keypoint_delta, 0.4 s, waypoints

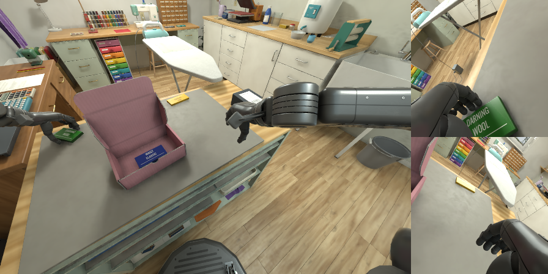R 105 320 323, -4 99 13, -32 -14 94, 62, tips 15 8 124, 21 85 126, 4 85 125, -13 86 122, -27 88 109. L -585 444 407, 0 100 0, -22 0 -98, 71, tips 15 -4 124, 21 -90 125, 4 -90 125, -13 -91 121, -27 -92 108. Base. Head -9 39. Camera 468, 2 74 67, 100 -3 0

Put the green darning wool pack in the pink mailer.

R500500500500501496499500505t500501500i500500500m500501500r500500500l500499500 L501501500501499516495499485t500491500i500509500m500509500r500509500l500509501 B500500500
